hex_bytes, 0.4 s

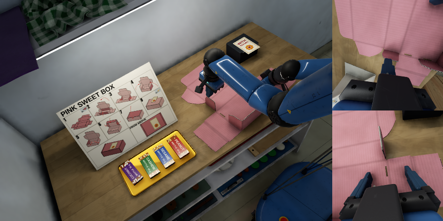R 259 907 781, -36 82 44, 77 0 63, 93. L 31 821 703, -11 98 14, 62 18 -77, 0. Base. Camera 927, -15 78 61, 98 19 0

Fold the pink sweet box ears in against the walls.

80080080080080080000E8005E3A4C7F5802802FFB800800800
